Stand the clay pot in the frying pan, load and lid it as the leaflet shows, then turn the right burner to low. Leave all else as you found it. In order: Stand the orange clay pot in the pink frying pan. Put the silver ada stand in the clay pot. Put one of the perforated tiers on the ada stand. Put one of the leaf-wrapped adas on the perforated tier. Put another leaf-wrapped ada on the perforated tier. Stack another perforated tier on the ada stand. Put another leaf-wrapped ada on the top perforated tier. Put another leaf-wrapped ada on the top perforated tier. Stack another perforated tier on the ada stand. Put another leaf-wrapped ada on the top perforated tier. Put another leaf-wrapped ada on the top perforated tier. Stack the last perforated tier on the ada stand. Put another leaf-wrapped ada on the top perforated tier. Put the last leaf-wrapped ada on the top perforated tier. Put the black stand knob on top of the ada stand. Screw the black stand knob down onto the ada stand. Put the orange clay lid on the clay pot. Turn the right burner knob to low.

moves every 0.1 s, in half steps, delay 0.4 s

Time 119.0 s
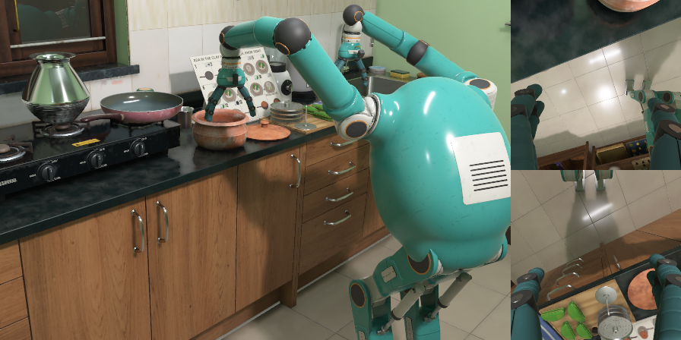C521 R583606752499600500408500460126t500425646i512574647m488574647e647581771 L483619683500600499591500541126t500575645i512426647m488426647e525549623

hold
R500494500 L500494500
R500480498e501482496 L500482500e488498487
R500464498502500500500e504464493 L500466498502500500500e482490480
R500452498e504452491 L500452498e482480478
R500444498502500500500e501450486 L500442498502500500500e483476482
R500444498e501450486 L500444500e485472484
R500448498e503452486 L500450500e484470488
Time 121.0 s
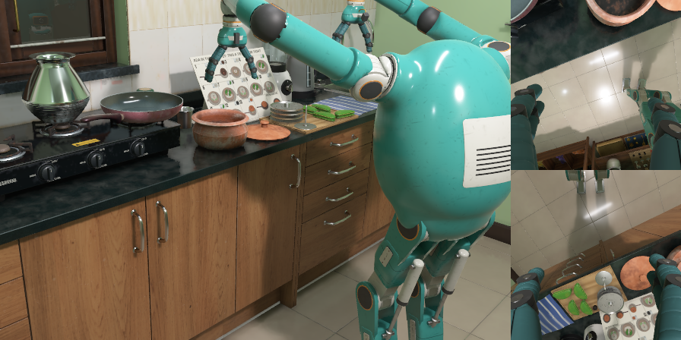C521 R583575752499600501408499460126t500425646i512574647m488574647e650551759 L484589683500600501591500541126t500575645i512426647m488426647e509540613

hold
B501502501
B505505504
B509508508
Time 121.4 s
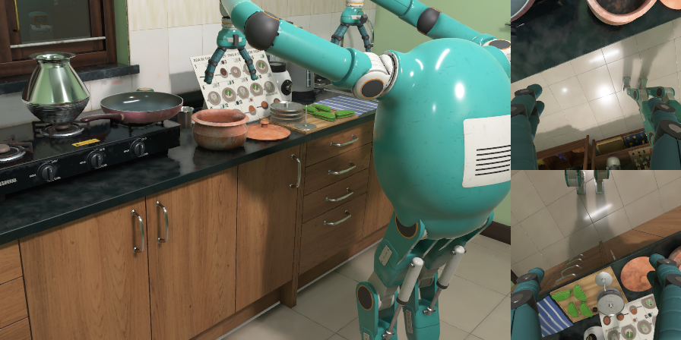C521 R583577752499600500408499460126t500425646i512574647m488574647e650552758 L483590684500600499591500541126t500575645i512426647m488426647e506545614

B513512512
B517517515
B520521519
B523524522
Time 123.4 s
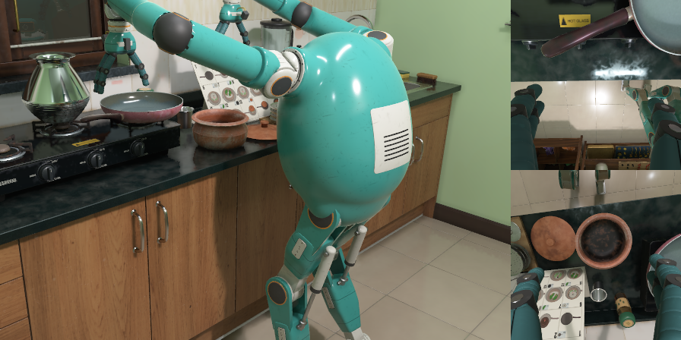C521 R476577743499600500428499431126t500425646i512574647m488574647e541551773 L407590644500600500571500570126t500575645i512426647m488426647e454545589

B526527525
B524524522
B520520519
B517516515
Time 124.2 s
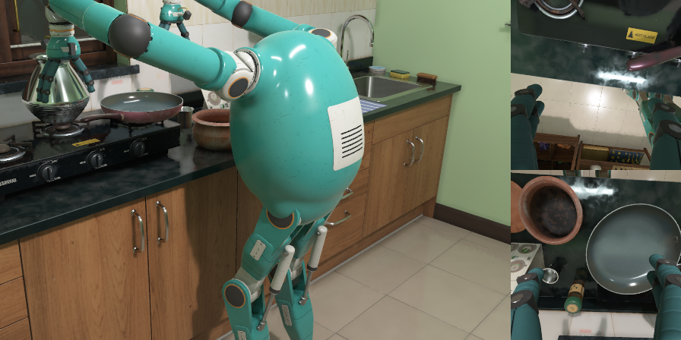C521 R431577728499600500440499420126t500425646i512574647m488574647e489551766 L378590619500600500560500580126t500575645i512426647m488426647e433544571

hold
hold
hold
hold
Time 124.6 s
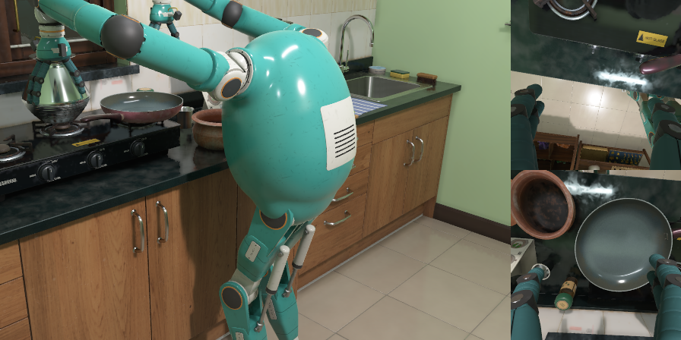C521 R425577725499600500442499419126t500425646i512574647m488574647e480551764 L374590615500600500558500582126t500575645i512426647m488426647e430545567

R528506512500508500500t500506500i500494500m500494500e522492529
R560512525500518500500t500510501i500493501m500493501e550480560
R588518540500528500500t500508503i500494502m500494502e579464577
R603522545500534498500t500500499i500499499m500499499e602446578
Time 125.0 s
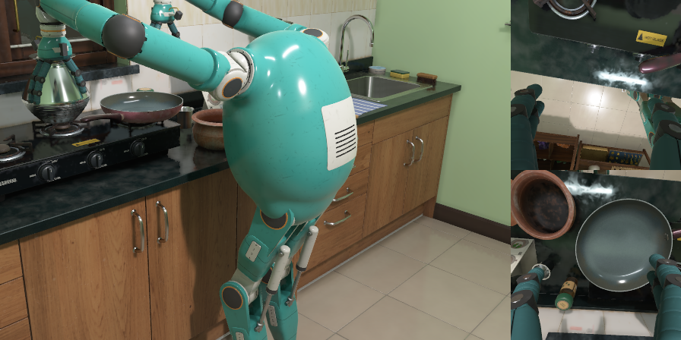C521 R426577725499600500442499419126t500425646i512574647m488574647e480551764 L375590615500600500558500582126t500575645i512426647m488426647e430545567

R612524547500536498500t500501499i500498499m500498499e615446572
R613534545498538498500t500500498e610476567
R605548544498538498500t500502499i500497499m500497499e600504559
R593570541498536498500t500503500i500496500m500496500
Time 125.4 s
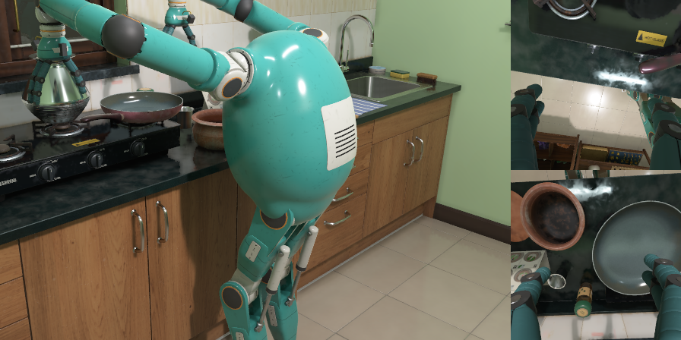C521 R439580731499600500430499429117t500433647i512567648m488567648e490547775 L375589615500600500558500582126t500575645i512426647m488426647e430545567

R569590530500524498500t500509502i500493502m500493502
R545610518t500521502i500484502m500484502
R523614509t500501500i500498500m500498500
R507608504t500506500i500493500m500493500
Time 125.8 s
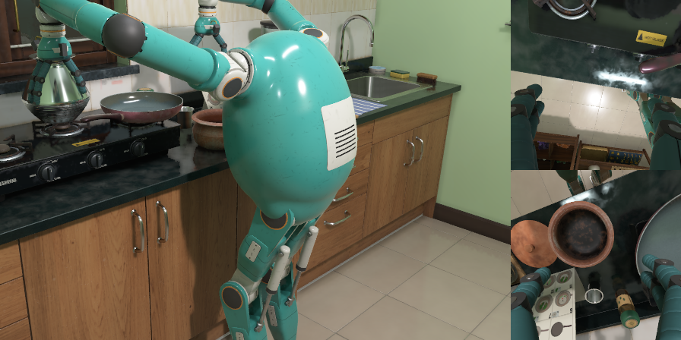C521 R463589741499600500413500451113t500434646i512564647m488564647e514542790 L375590615500600500558500582126t500575645i512426647m488426647e430544567

R500584500t500489498i500508498m500508498
R500558498
R500530498500500502500i500507499m500507499
R500510500
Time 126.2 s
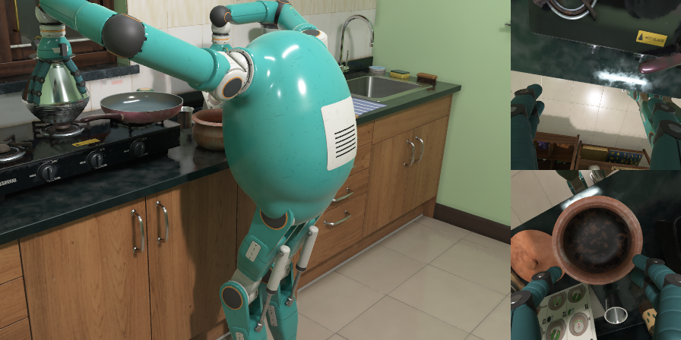C521 R471612744501600501410501457093t500445647i512555648m488555648e523552797 L375590615500600500558500582126t500575645i512426647m488426647e430544567

hold
hold
R498522498
R497546497
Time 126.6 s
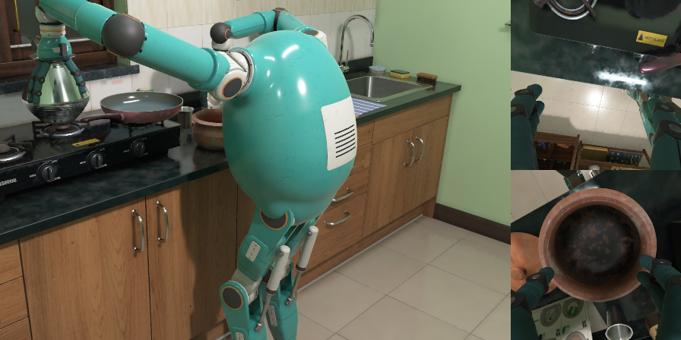C521 R471623744500600500410500457107t500437646i512561647m488561647e522559798 L375590615500600500558500582126t500575645i512426647m488426647e430544567

R498562498498500500500
R498566500
R500568500
R500564498
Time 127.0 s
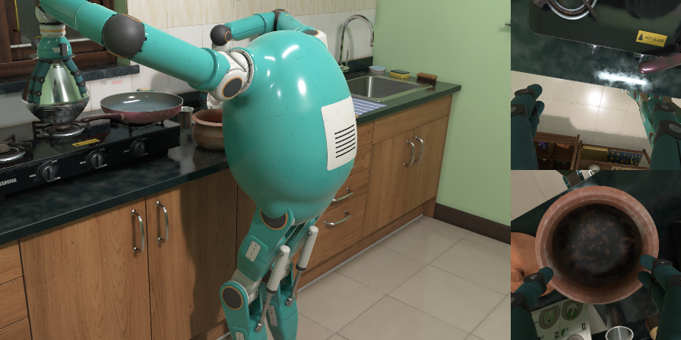C521 R471627744500600500410500457108t500437646i512562647m488562647e522560798 L375590615500600500558500582126t500575645i512426647m488426647e430544567

R500554498
R500540500
R500522500
hold
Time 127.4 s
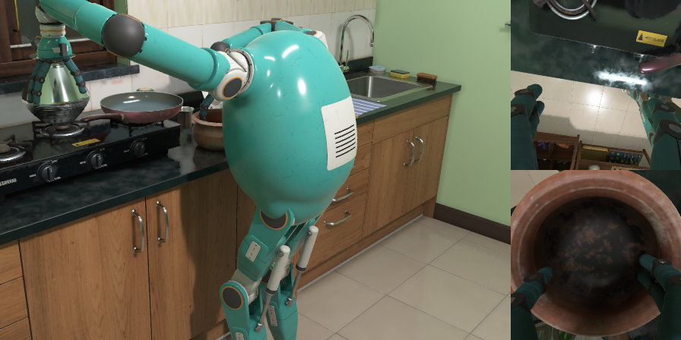C521 R471641744500600500410500457108t500437646i512562647m488562647e520569799 L375590615500600500558500582126t500575645i512426647m488426647e430544567

hold
hold
Rt500498501i500506500m500506500
Rt500494499i500512497m500512497
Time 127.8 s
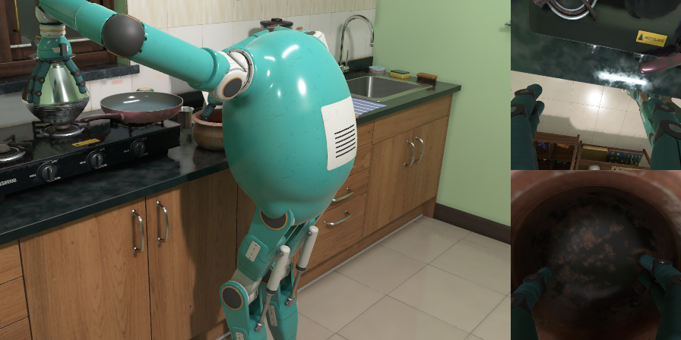C521 R471648743500600500410500457108t500437646i512562647m488562647e519575798 L375590615500600500558500582126t500575645i512426647m488426647e430544567

Rt500493499i500512497m500512497
Rt500492498i500512496m500512496
Rt500494499i500509498m500509498
Rt500494498i500509497m500509497
Rt500493498i500510496m500510496
Rt500492497i500512494m500512494
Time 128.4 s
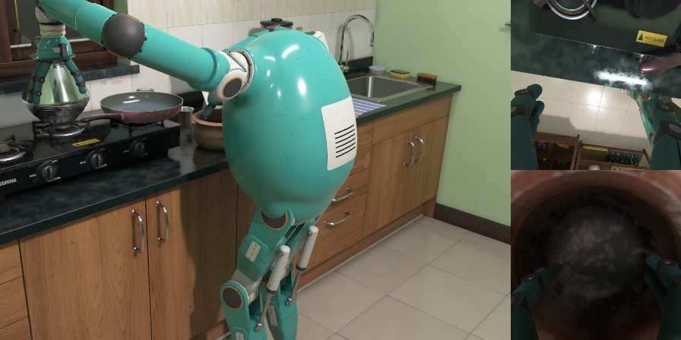C521 R471648743500600500410500457122t500432645i512571645m488571645e519575798 L375590615500600500558500582126t500575645i512426647m488426647e430544567

Rt500492497i500514493m500514493
Rt500490496i500515492m500515492
Rt500487494i500516490m500516490
hold
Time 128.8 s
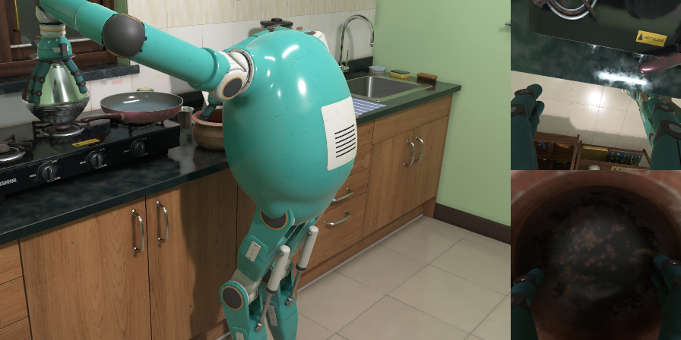C521 R471648744501600500410500457126t500426644i512578644m488578644e519575798 L375590615500600500558500582126t500575645i512426647m488426647e430544567

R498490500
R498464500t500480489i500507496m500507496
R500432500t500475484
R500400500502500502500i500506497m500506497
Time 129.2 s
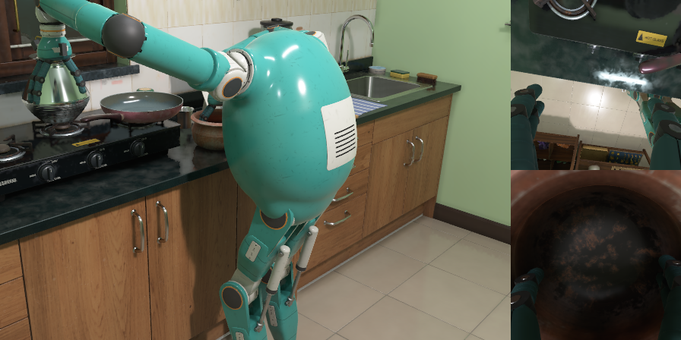C521 R471649744501600500410501457126t500425645i512583642m488583642e519575798 L375590615500600500558500582126t500575645i512426647m488426647e430544567

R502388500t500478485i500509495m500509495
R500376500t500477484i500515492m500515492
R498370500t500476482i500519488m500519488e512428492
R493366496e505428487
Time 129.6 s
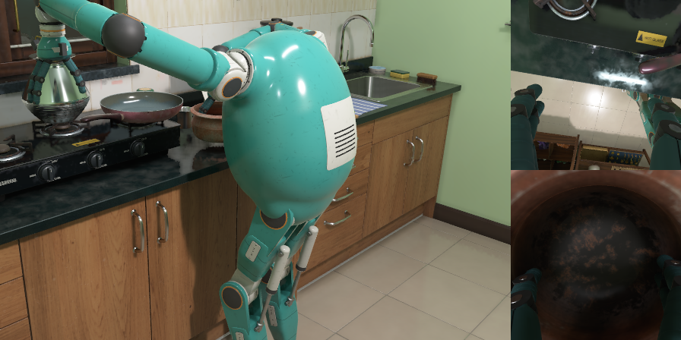C521 R471640744500600500410500457126t500421643i512579644m488580644e519571799 L375589615500600500558500582126t500575645i512426647m488426647e430544567

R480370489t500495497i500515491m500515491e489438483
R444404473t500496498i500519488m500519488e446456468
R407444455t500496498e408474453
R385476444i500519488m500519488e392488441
